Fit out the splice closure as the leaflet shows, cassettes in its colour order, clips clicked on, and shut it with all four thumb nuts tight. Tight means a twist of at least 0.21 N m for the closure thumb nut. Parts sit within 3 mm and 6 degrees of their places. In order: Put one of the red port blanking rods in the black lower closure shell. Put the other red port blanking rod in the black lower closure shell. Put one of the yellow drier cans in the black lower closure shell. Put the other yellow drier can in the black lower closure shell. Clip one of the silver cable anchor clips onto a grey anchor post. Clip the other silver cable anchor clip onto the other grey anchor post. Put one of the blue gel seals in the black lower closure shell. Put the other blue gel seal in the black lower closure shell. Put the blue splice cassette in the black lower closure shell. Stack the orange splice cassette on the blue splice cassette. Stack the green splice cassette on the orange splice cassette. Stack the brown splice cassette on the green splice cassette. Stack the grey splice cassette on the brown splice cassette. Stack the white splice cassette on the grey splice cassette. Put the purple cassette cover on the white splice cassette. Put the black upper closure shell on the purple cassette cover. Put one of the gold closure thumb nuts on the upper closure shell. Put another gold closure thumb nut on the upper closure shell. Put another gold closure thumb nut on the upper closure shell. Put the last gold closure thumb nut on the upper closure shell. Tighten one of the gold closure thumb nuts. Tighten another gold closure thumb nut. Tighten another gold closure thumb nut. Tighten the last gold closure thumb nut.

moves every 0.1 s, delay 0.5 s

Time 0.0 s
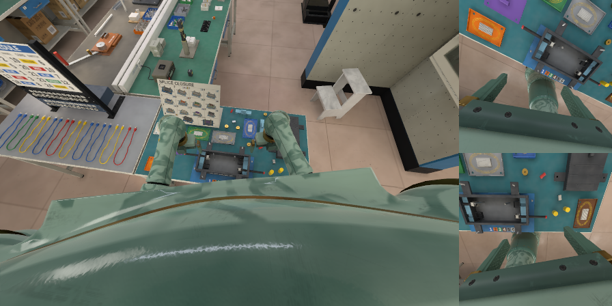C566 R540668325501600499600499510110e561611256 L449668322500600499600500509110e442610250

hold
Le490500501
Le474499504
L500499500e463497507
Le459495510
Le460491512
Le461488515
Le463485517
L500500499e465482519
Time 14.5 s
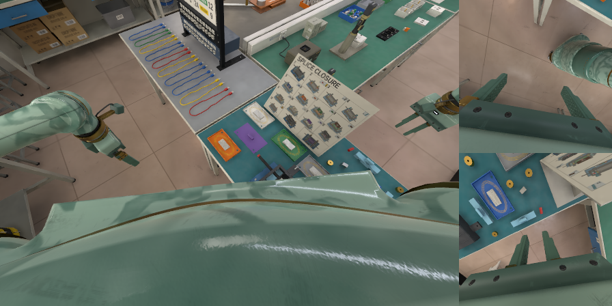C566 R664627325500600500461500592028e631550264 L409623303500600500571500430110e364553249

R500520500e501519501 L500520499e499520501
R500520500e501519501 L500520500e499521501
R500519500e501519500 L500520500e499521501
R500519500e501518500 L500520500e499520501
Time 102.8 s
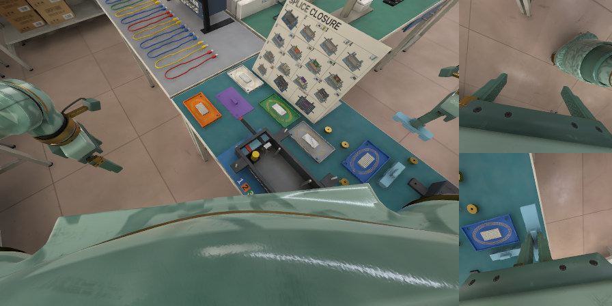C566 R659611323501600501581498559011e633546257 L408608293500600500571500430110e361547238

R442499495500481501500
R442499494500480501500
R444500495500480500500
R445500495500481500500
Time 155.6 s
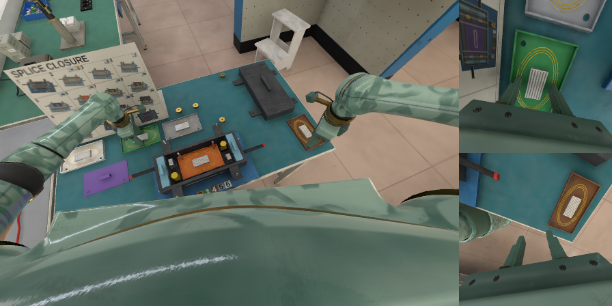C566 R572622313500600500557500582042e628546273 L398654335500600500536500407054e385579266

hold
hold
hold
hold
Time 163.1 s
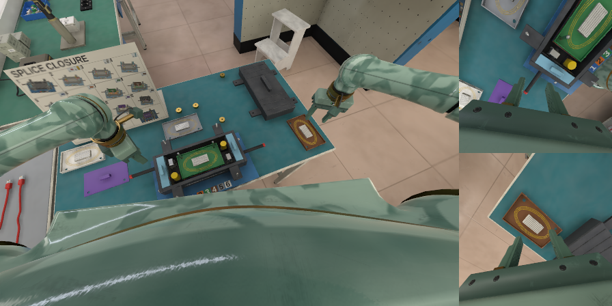C566 R586630340500600500401500516054e622552282 L421621299500600500566500425042e368562252

R501511500500495500500
R500503500
hold
hold
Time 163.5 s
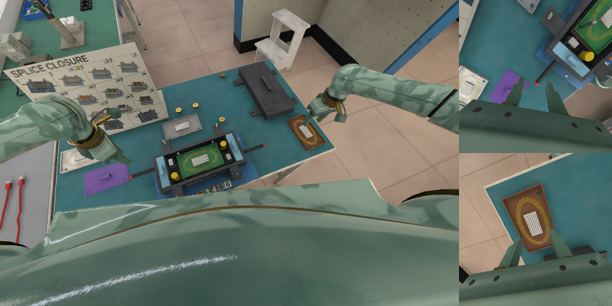C566 R586639342500600500405500469054e619557284 L409621298500600500571500430042e363555243

hold
R501506499
R502513498
R503518497
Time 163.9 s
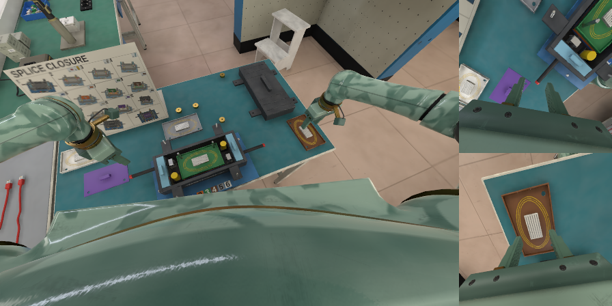C566 R586643342500600500407500462054e618559284 L409621297500600500571500430042e363554243

R502520497501500500500
R501518498
R500514499
R500509499
R500505499
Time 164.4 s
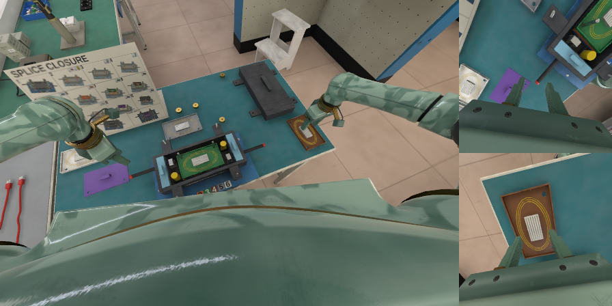C566 R587646341500600500407500462054e618560284 L409621298500600500571500430042e363554243

hold
hold
R500499500500500500460
R500499500500500500460
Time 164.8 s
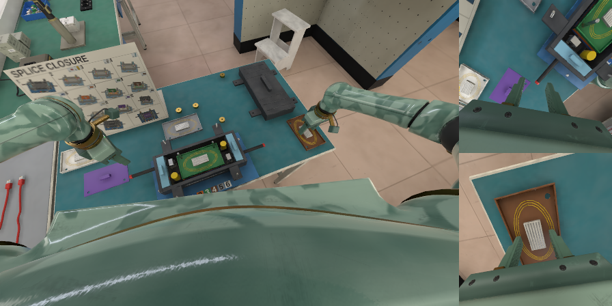C566 R587654341500600500407500462054e616564284 L409621298500600500571500430042e363554243

R500500500500500500461
hold
hold
hold
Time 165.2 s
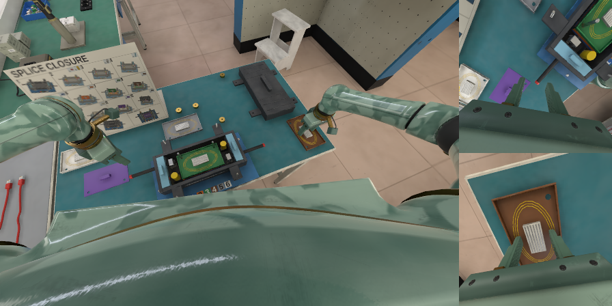C566 R587655340500600500407500462054e616564284 L409621298500600500571500430042e363554243

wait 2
R500490500
R500478500
R500468500
R500462499
R497454499500502500500
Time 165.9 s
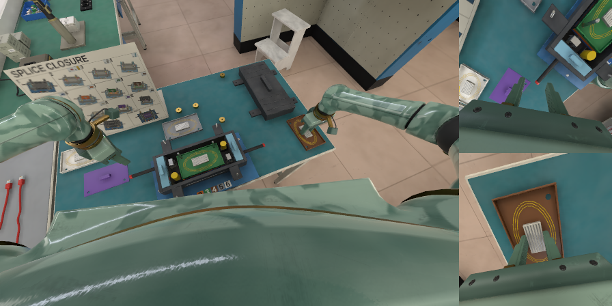C566 R587655341500600500407500462031e615564284 L409621298500600500571500430042e363554243

R492450497499505500500
R477458491499509500500e504482502
R461471487499514500500
R451485484499517500500
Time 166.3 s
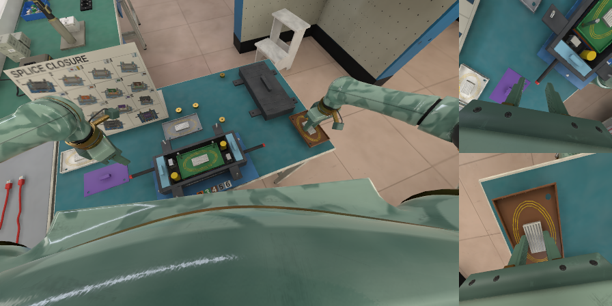C566 R587645341500600501407500462031e618561283 L409621298500600500571500430042e363554243

R446495482499519501500
R445499482500520501500
R445500482500521500500
R446499482500522500500
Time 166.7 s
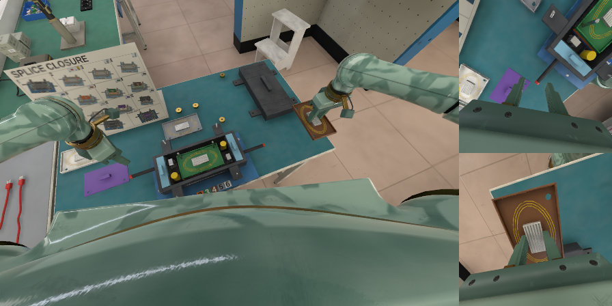C566 R581627338500600501404501472031e622553282 L409621298500600500571500430042e363554243

R446499482499523501500
R447500482499524501500
R446500482500524501500
R446499483500524501500
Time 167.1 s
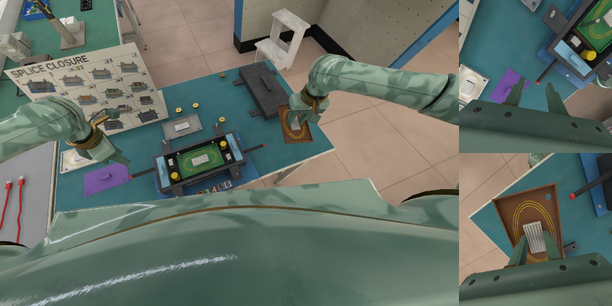C566 R558625331500600501400500500031e616554289 L409621298500600500571500430042e363554243

R446499482500524500500
R446499481500524500500
R446499482500523501500
R447499482499523501500
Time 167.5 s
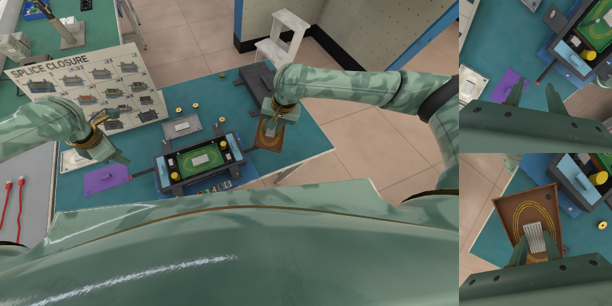C566 R535625324501600500406501534031e604557299 L409621298500600500571500430042e363554243

R447499482500522501500
R448499483500520501500
R451500483500517501500
R455500485500515501500
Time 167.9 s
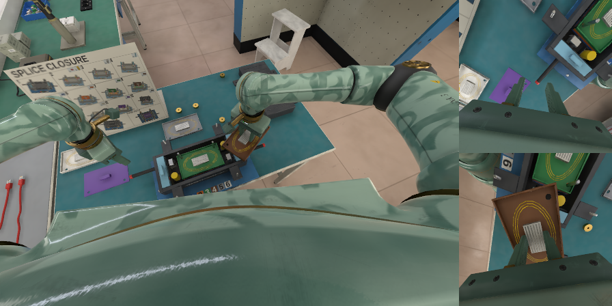C566 R512625317501600500423501564031e585559309 L409621298500600500571500430042e363554243

R460500486500513501500
R467503489500510500500
R473506491500507500500
R481510494500505501500
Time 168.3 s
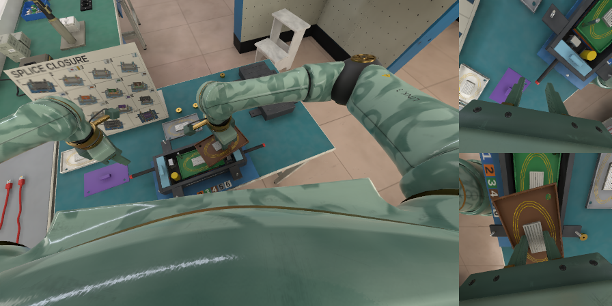C566 R490625310501600500446501584031e563559314 L409621298500600500571500430042e363554243

R489512496
R496508498
hold
hold
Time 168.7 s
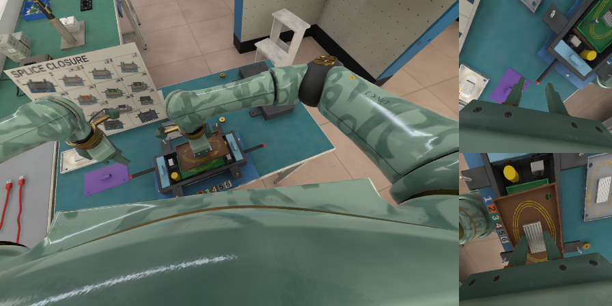C566 R473626305502600500462501592031e545559313 L409621298500600500571500430042e363554243

hold
hold
R503500499500501500500
R505501498
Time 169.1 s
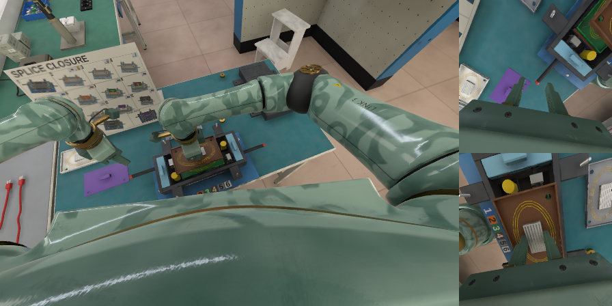C566 R469630304501600500465500594031e539562311 L409621298500600500571500430042e363554243

hold
R501502499
R500504500
R500506500
R501507500
R501507500
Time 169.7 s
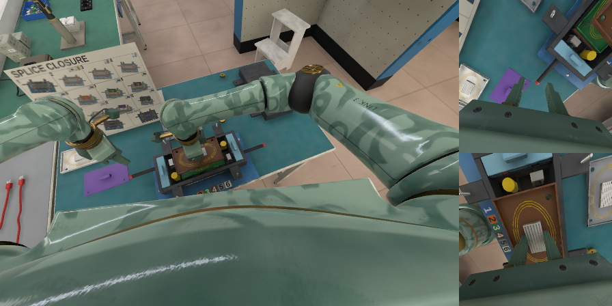C566 R470630303500600500466500594031e540562311 L409621298500600500571500430042e363554243

R500507500
R500507500
R500510499
R500513499
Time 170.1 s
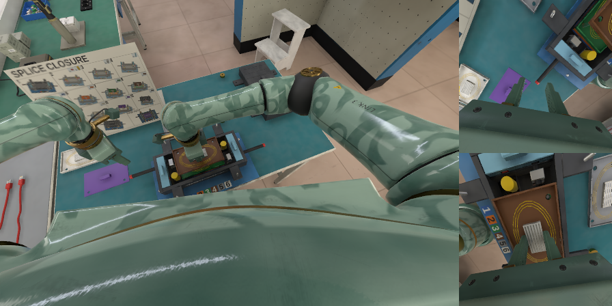C566 R470633303501600500466500594031e540563311 L409621298500600500571500430042e363554243

R500514500
R501513500
R500508500
R500504500
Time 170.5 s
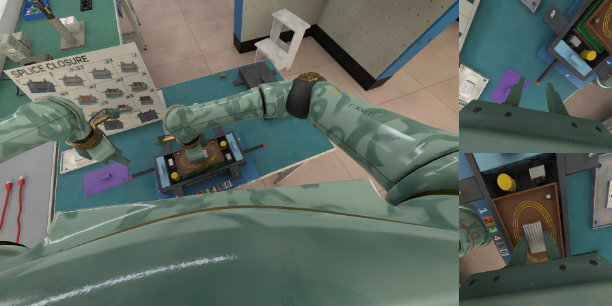C566 R470636303501600500466500594031e540566310 L409621298500600500571500430042e363554243

hold
hold
hold
R500501499500500501511 L505500507500505501540
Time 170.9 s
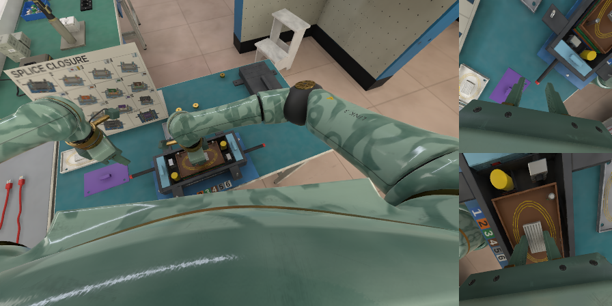C566 R470642303501600500465500594031e540569308 L409621298500600500571500430042e363554243

R500499499 L511501516500510501540
R501491500 L516502524500516500529
R501479501 L519502528500522500500
R502470500500501500500 L520502530500527500500
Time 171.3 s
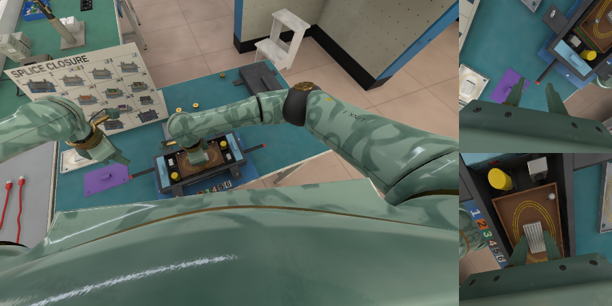C566 R470642304501600500466501594031e540570308 L409621298500600500571500430042e363554243

R506465500500503500500 L521501532500530500500
R519465501500506500500 L521501532501532500500
R534470503500509500500 L521502531501532500500
R547481504499511500500 L520502529501531500500
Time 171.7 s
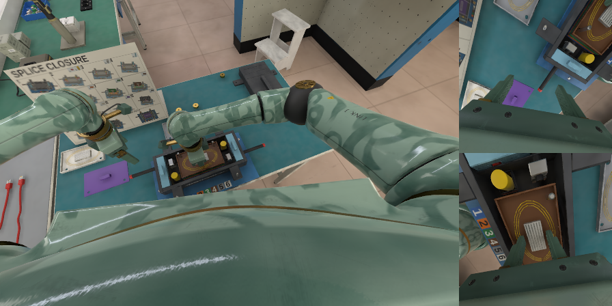C566 R470640303500600500466500594042e540569308 L414622305500600500557500418086e366559249

R554493505499513500500e553493505 L519501529501532500500e524513525
R556499505499514499500e556498499 L519501529501532501500e525512523
R557501505500515499500 L519502529501532500500
R557501505500516500500 L518501529501531500500
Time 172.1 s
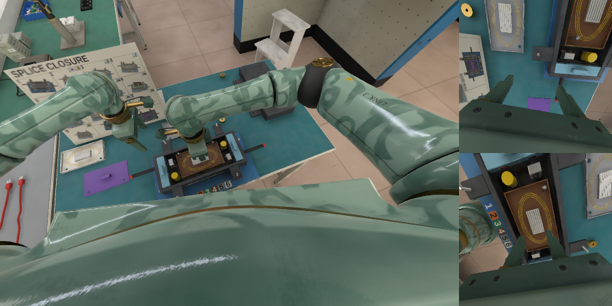C566 R476626304500600500471500596042e545560313 L423623318500600499516499401086e375567262

R557501505499517500500 L518502529501532500500
R556501505499517499500 L520505530501532500500
R557501505500517499500 L519511529501531500500
R556501506500517500500 L515519524502528500500
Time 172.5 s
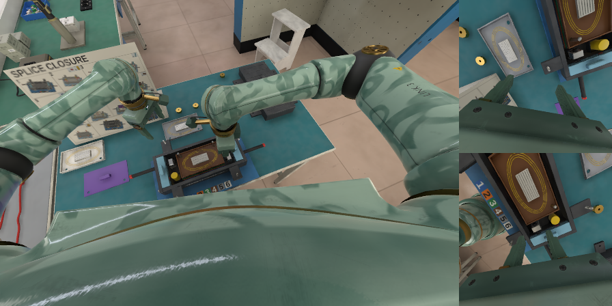C566 R498622306499600500490500600042e566556315 L431624331500600499469499405086e385572273

R556501505499516500500 L511525518502526500500
R556500505500516499500 L506528510501521500500
R556500505500515499500 L502526505501516500500
R553500505500513500500 L500523501501510500500
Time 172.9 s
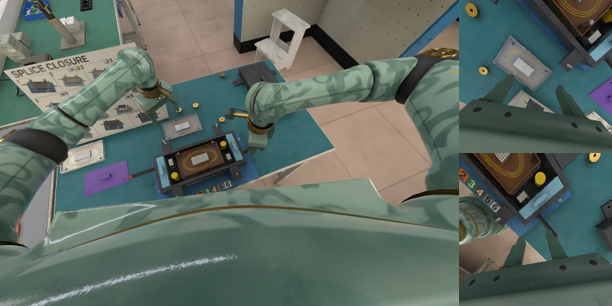C566 R522623308499600500515500599042e590553309 L439626343500600498429499430086e397574283

R549500504500512500500 L500518500
R543500503500510500500 L499509500501501500500
R538501504500508499500 L499503499
R532500503500506499500
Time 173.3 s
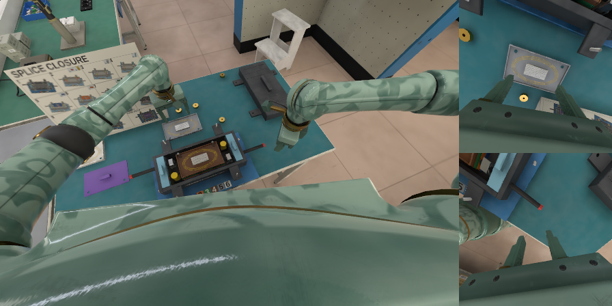C566 R542623309499600500535500594042e611550295 L443635350500600499410499456086e408577287

R526500502500504500500
R515500501500502500500
hold
hold
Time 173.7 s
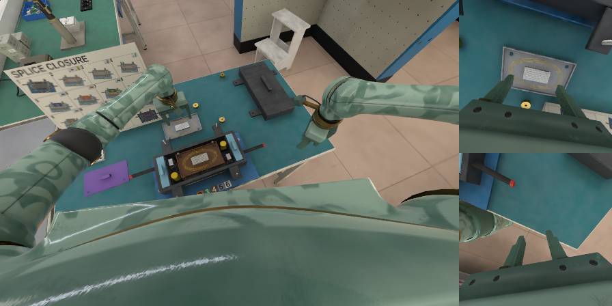C566 R563623311499600500551501586042e625546279 L443643350500600499407499464086e411580287

hold
hold
hold
R500499500
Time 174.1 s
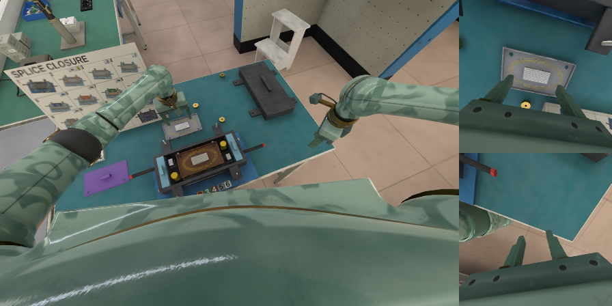C566 R574623312499600500557501582042e629544271 L443643350500600499407499465086e410580287

L500501500
L499506500
L499512499501500500500
L499517498
L500520498
L500518499
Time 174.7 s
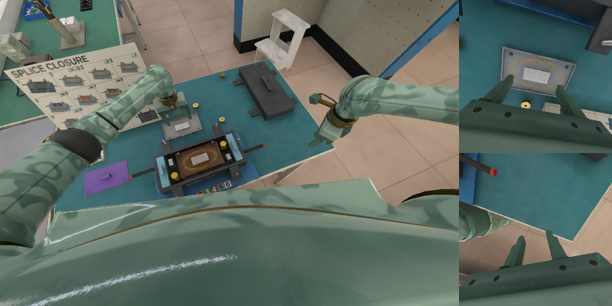C566 R574623312499600500557500582042e629543271 L443643350500600499407500464086e410580287

L500514500
L500509500
L500505500
hold
